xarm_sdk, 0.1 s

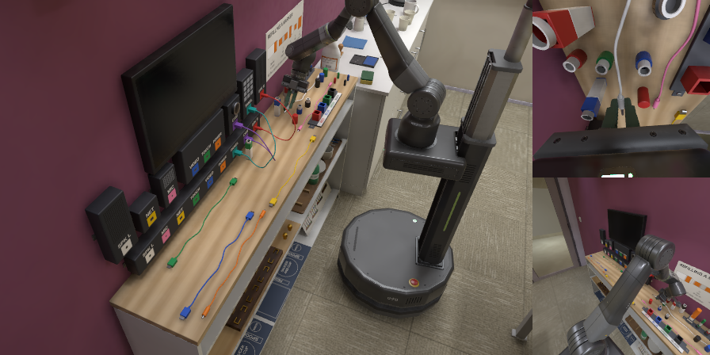R 604 -96 66, 19 41 -89, -98 13 -15, 11. Base. Camera 284 1505 1113, 19 -72 -67, -97 -25 0
arm.set_servo_cartesian([604.0, -96.0, 66.1, -170.4, 25.3, -93.3])
arm.set_gripper_position(86)
base.move(0.0, 0.0, 0.0)

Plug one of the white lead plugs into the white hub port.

arm.set_servo_cartesian([608.1, -106.7, 102.6, -171.7, 26.6, -98.0])
arm.set_gripper_position(0)
base.move(0.0, -0.1, 0.0)
